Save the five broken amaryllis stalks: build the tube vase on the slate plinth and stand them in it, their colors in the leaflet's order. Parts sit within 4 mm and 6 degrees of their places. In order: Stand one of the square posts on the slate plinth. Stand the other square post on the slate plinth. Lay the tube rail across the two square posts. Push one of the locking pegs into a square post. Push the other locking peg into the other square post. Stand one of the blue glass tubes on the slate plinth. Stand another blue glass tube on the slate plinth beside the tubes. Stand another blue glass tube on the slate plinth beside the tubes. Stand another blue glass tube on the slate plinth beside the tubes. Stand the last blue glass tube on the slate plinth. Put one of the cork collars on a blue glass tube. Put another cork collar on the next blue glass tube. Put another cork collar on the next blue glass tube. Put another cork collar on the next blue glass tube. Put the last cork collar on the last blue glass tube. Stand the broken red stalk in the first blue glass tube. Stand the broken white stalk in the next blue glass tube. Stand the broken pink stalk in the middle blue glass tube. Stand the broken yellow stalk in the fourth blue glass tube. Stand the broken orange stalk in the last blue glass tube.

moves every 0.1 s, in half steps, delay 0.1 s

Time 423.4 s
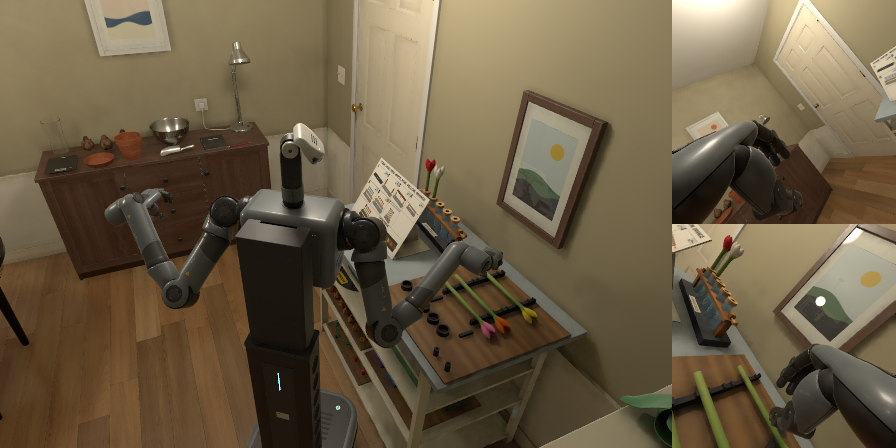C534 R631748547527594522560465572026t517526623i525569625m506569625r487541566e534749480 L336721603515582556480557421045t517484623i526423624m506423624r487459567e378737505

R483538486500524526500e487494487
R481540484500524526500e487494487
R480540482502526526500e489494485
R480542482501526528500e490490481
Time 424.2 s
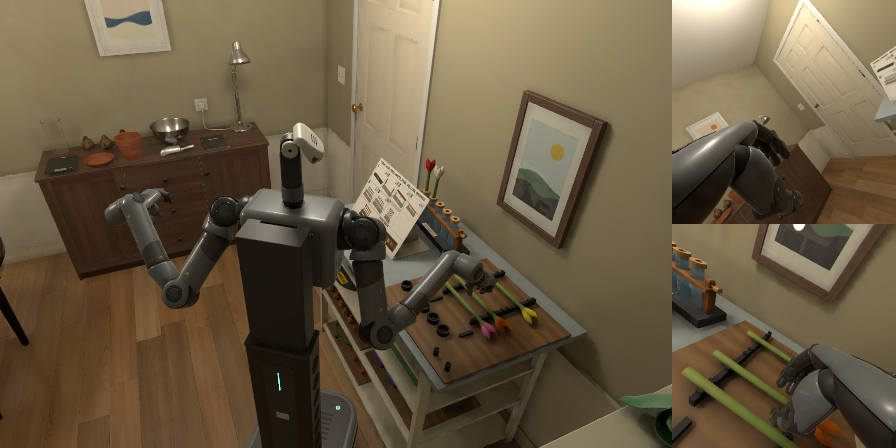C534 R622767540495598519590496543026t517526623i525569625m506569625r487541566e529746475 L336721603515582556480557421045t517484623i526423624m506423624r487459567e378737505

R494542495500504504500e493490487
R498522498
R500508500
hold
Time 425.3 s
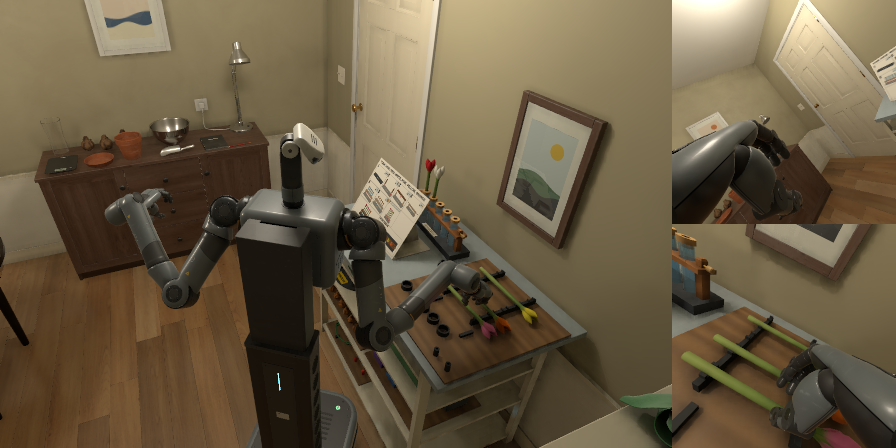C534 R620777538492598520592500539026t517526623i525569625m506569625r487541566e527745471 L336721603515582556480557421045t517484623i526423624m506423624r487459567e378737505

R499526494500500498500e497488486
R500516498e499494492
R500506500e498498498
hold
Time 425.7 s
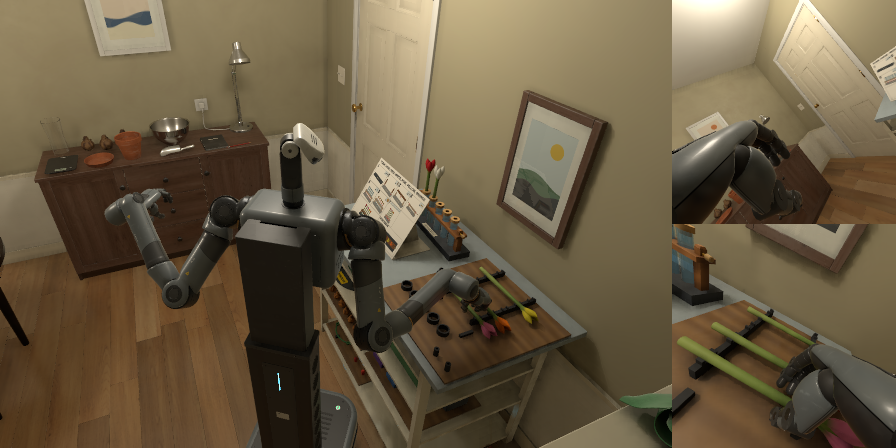C534 R620782537493598520592499539026t517526623i525569625m506569625r487541566e526742468 L336721603515582556480557421045t517484623i526423624m506423624r487459567e378737505

hold
Rt500502500i500497500m500497500
Rt500504500i500495500m500495500
Rm500495500
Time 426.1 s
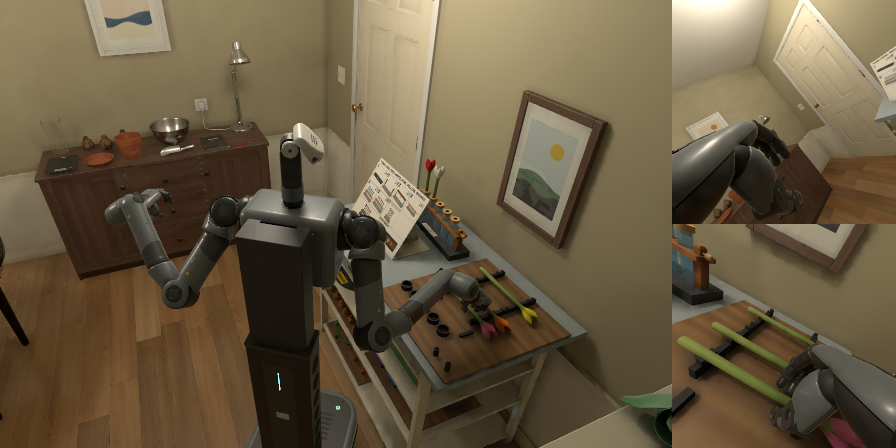C534 R620782537493598520592499539024t517526623i525567625m506567625r487541566e526742469 L336721603515582556480557421045t517484623i526423624m506423624r487459567e378737505

Rt500503501i500495500m500495500
Rt500503501i500495500m500495500
Rt500503500i500495500m500495500
Rt500505500i499495500m500495500
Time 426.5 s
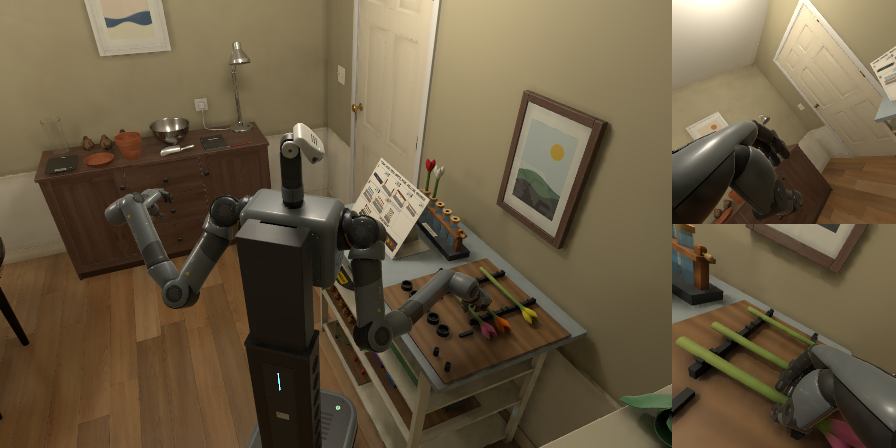C534 R620782537493598520592499539014t517530624i525561625m506561625r487541566e526742469 L336721603515582556480557421045t517484623i526423624m506423624r487459567e378737505

Rt500506500i500499500m500499500
Rt500501500i500498500m500499500
Rt501506498i500496498m500496498
Rt501511496i499492498m500493497r500500497
Rt502515495i499491497m500491496
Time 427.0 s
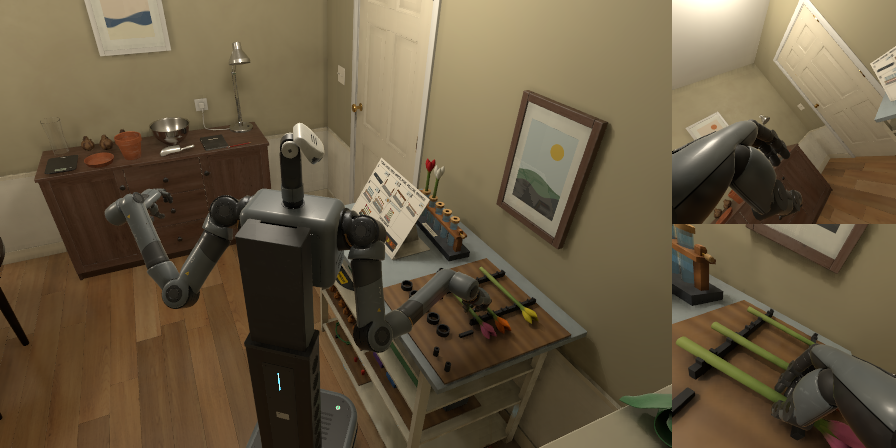C534 R620782537493598520592498539010t517533624i525560625m506560625r487541566e526742469 L336721603515582556480557421045t517484623i526423624m506423624r487459567e378737505

Rr500500497
Rt502515495i499491497m500491497r500500497
Rr500500497
hold
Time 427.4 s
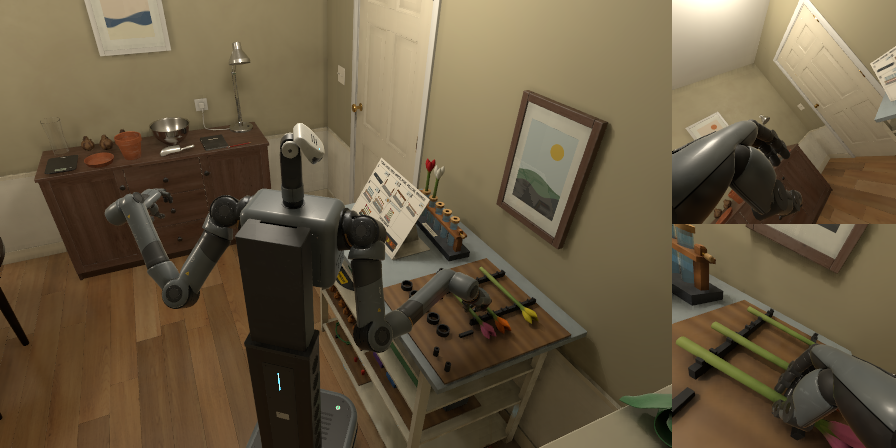C534 R620782537493598520592499539007t517534623i525558625m506558625r487541563e526742469 L336721603515582556480557421045t517484623i526423624m506423624r487459567e378737505

Rm500492496r500500497
R500496500
R500478500
R500454502r500501498
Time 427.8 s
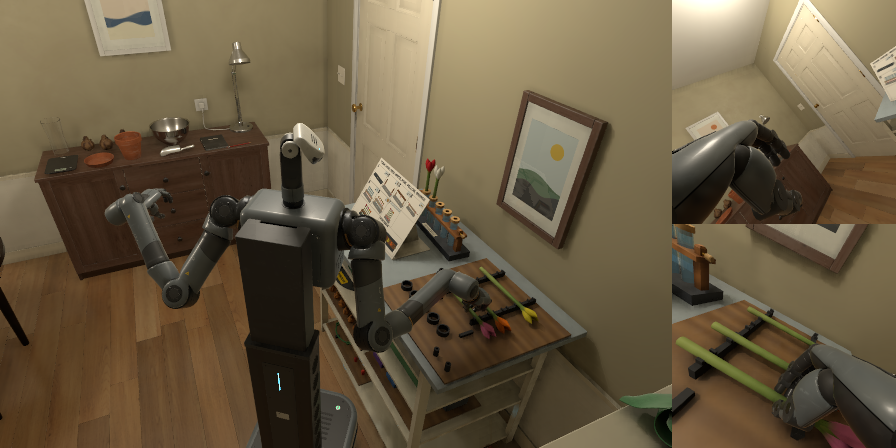C534 R620782537493598520592499539007t517534623i524558625m506558625r487541559e526742469 L336721603515582556480557421045t517484623i526423624m506423624r487459567e378737505

R498436518501496494500
R497430534501490488500
R495440556502482482500r500501499
R495452572502476476500
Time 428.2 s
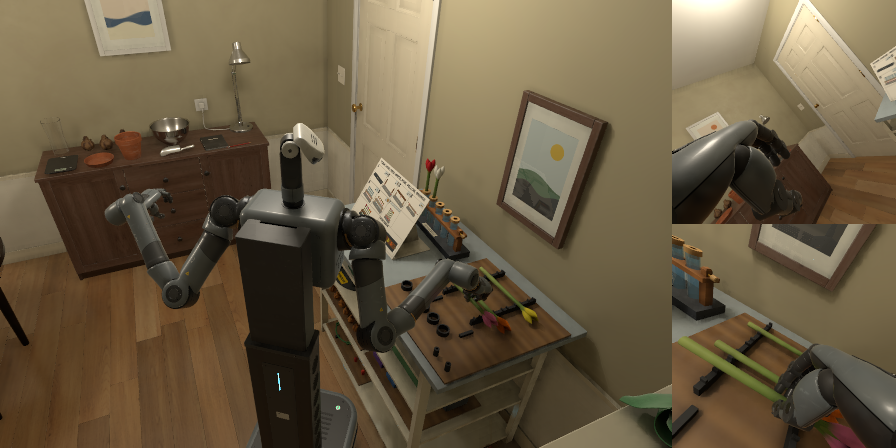C534 R620770540497598520591494542007t517534623i524558625m506558625r487542557e528741467 L336721603515582556480557421045t517484623i526423624m506423624r487459567e378737505

R495460576502474474500
R493462574502474474500
R494462570502474474500
R494464566505474472500
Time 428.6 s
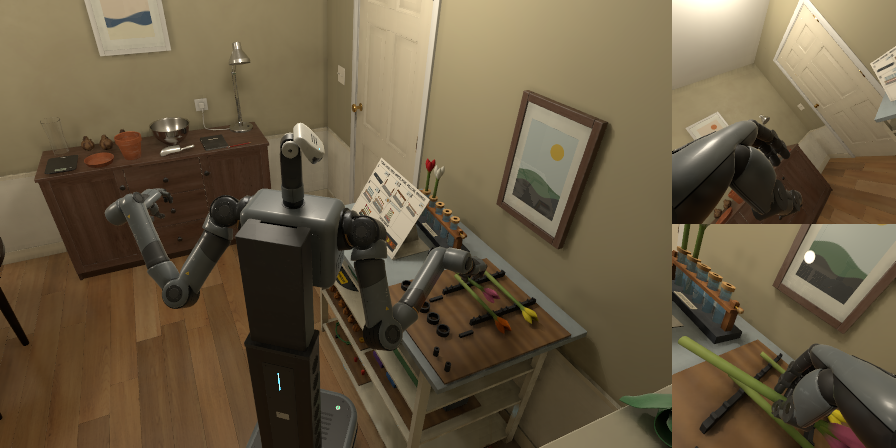C534 R619760556511597522579478558007t517534623i524558625m506558625r486542557e533742470 L336721603515582556480557421045t517484623i526423624m506423624r487459567e378737505

R494466564505474472500
R492468562504474474500
R494470560502474474500
R495470558503474472500
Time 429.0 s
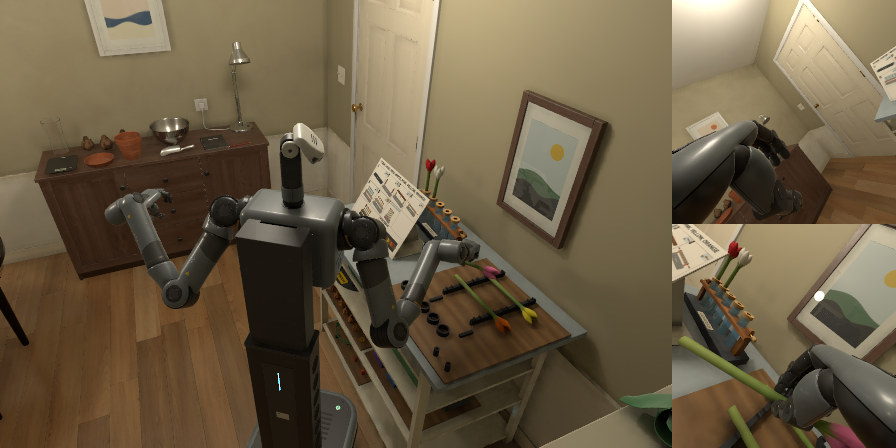C534 R618752570525593528560463571007t517534623i524558625m506558625r486542557e538743472 L336721603515582556480557421045t517484623i526423624m506423624r487459567e378737505

R495470556505474472500
R495472554504474474500
R495472552502474474500
R495472552502474474500
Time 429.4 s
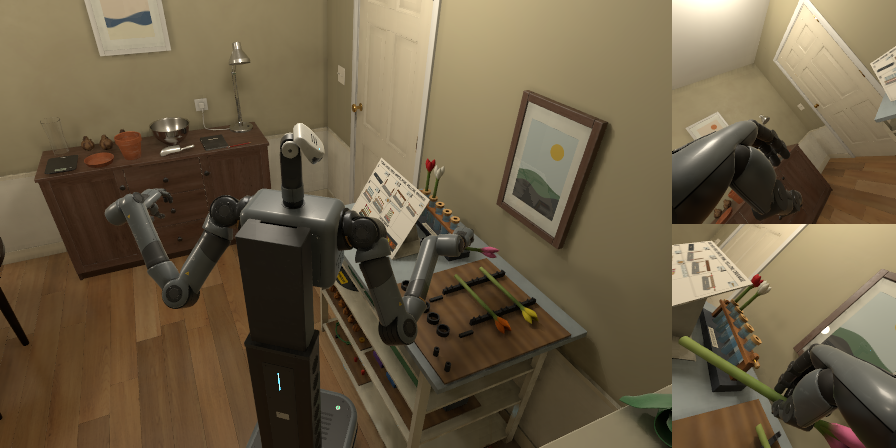C534 R617746583538586535537451579007t517534623i524558625m506558625r486542557e545742474 L336721603515582556480557421045t517484623i526423624m506423624r487459567e378737505

R495474552504474474500
R497472552504474474500
R497474550502474474500
R497474550503474472500
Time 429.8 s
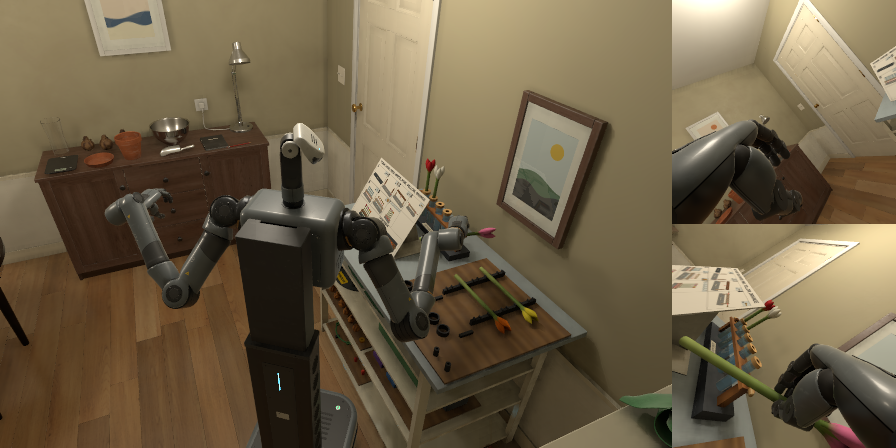C534 R617739595546577545510445583007t517534623i524558625m506558625r486542557e554738476 L336721603515582556480557421045t517484623i526423624m506423624r487459567e378737505

R495474550505474472500
R495474550504474474500
R498474548502474474500
R497474550502474474500
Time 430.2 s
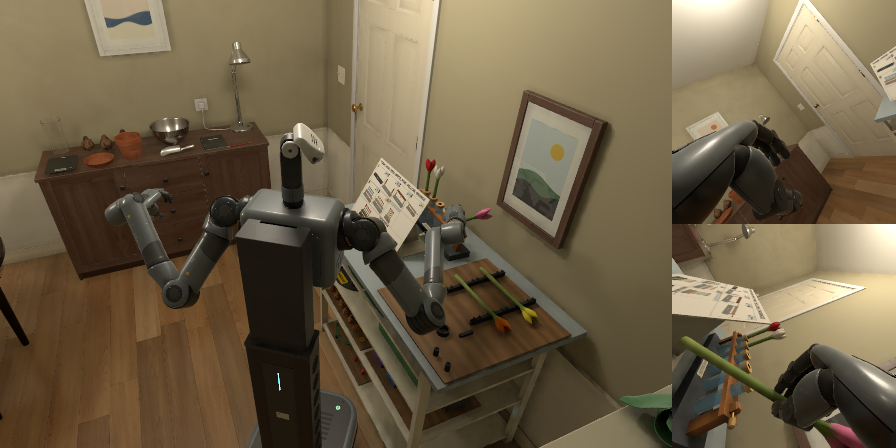C534 R616733606551565556483444581007t517534623i524558625m506558625r486542557e565731478 L336721603515582556480557421045t517484623i526423624m506423624r487459567e378737505

R499474550502474474500
R499474550502474474500
R499472552502474474500
R499472552502474474500
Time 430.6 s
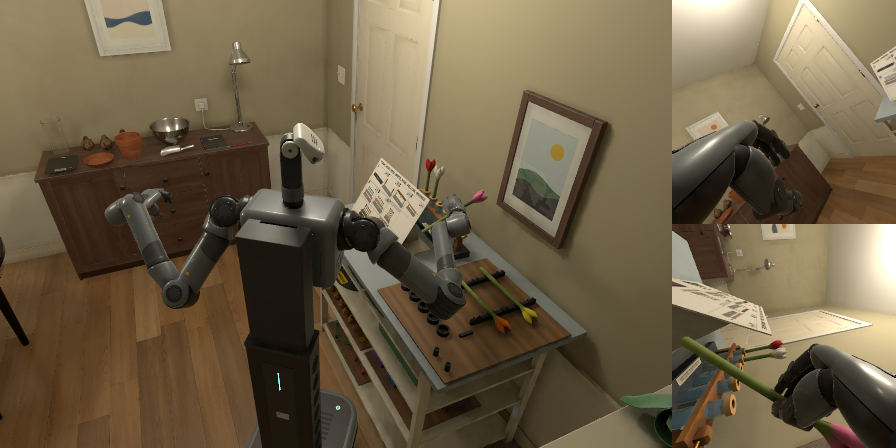C534 R616727617551554567457449574007t517534623i524558625m506558625r486542557e578718482 L336721603515582556480557421045t517484623i526423624m506423624r487459567e378737505

R499472554503474472500
R499472554503474472500
R499470556502474474500t500515495
R499470558502474474500
